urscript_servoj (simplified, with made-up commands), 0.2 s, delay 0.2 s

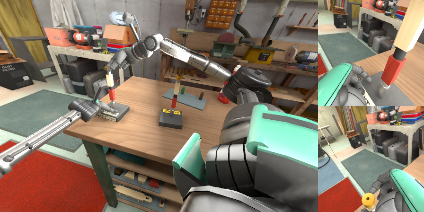R joints 129 84 -107 103 93 -46 68, 573 -345 1160, 37 66 -65, 87 -50 -1, 20, tips 15 23 124, 15 72 125, 6 43 74, -10 40 66, -21 39 60. L joints 83 -15 -86 51 40 -39 102, 576 -320 957, 3 -72 -69, -100 -4 0, 42, tips 16 -7 125, 16 -86 125, 6 -43 74, -10 -40 66, -22 -39 60. Torso joints 251. Base. Head -52 30. Camera 107 -71 1322, 47 -68 -56, -78 -62 9
right: servoj([2.2474, 1.4701, -1.8616, 1.8011, 1.6145, -0.8006, 1.1900])
right: rq_move(202)
right: set_thumb([0.015, 0.023, 0.124])
right: set_index([0.015, 0.072, 0.125])
right: set_middle([0.006, 0.043, 0.074])
right: set_ring([-0.010, 0.040, 0.066])
right: set_little([-0.021, 0.039, 0.060])
left: servoj([1.4411, -0.2688, -1.5033, 0.8936, 0.7022, -0.6774, 1.7887])
left: rq_move(143)
left: set_thumb([0.016, -0.007, 0.125])
left: set_index([0.016, -0.086, 0.125])
left: set_middle([0.006, -0.043, 0.074])
left: set_ring([-0.010, -0.040, 0.066])
left: set_little([-0.022, -0.039, 0.060])
set_torso([0.251])
set_base([0.000, 0.000, 0.0000])
set_head([-0.9078, 0.5219])

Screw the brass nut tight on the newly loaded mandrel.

right: servoj([2.2446, 1.4676, -1.8628, 1.7933, 1.6191, -0.7973, 1.1833])
right: set_thumb([0.015, 0.022, 0.124])
right: set_middle([0.006, 0.043, 0.075])
left: servoj([1.4377, -0.2767, -1.5066, 0.8800, 0.7037, -0.6758, 1.7856])
left: rq_move(141)
left: set_thumb([0.011, -0.007, 0.124])
left: set_index([0.013, -0.086, 0.125])
left: set_middle([0.006, -0.043, 0.075])
left: set_little([-0.021, -0.039, 0.060])
set_base([0.000, 0.000, -0.0001])
set_head([-0.9066, 0.5219])
